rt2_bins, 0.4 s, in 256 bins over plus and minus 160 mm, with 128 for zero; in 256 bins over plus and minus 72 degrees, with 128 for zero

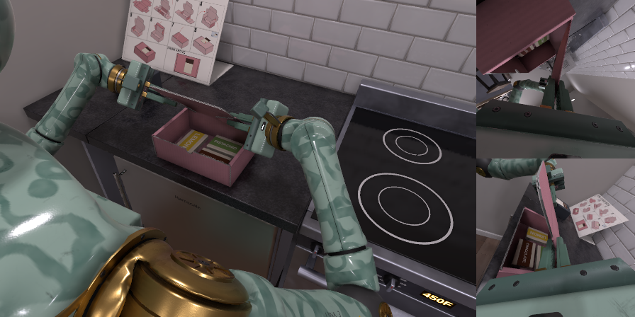R 512 -80 150, 30 91 -28, 69 -1 72, 6. L 519 94 148, 22 -94 -25, 70 -3 72, 6. Base. Camera 14 -317 548, 67 30 -68, 43 -90 3

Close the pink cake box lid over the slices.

0 120 128 111 127 103 128 241 121 129 110 127 104 128 204 128 128 128
